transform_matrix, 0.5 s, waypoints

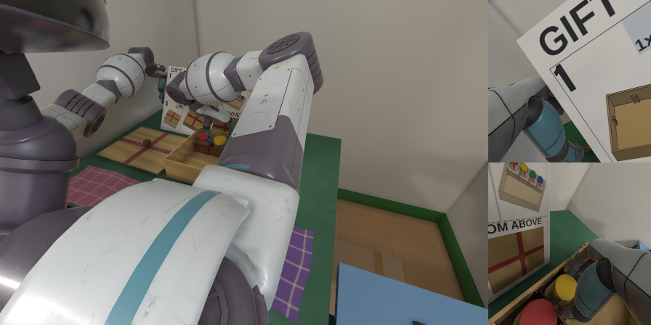R 791 57 872, 1 -2 -100, 30 -95 2, 45, tips 22 21 153, 30 90 155, 6 83 154. L 1069 462 898, 1 1 -100, -100 0 -1, 75, tips 21 -10 153, 30 -106 155, 6 -106 154. Base. Camera 28 -269 1376, 77 23 -60, 29 -96 1
right matrix: 0.954 0.299 0.007 0.791 0.299 -0.954 -0.023 0.057 0.000 0.024 -1.000 0.872; gripper: 0.045; thumb: 0.022 0.021 0.153; index: 0.030 0.090 0.155; middle: 0.006 0.083 0.154
left matrix: -0.004 -1.000 0.009 1.069 -1.000 0.004 0.014 0.462 -0.014 -0.009 -1.000 0.898; gripper: 0.075; thumb: 0.021 -0.010 0.153; index: 0.030 -0.106 0.155; middle: 0.006 -0.106 0.154
base: 0.000 0.000 0.000

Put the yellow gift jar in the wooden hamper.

right matrix: 0.954 0.299 0.007 0.790 0.299 -0.954 -0.023 0.059 0.000 0.024 -1.000 0.874; gripper: 0.048; thumb: 0.022 0.019 0.154; index: 0.030 0.092 0.155; middle: 0.006 0.085 0.155
left matrix: -0.004 -1.000 0.010 1.069 -1.000 0.004 0.014 0.462 -0.014 -0.009 -1.000 0.898; thumb: 0.021 -0.011 0.153; index: 0.030 -0.105 0.155
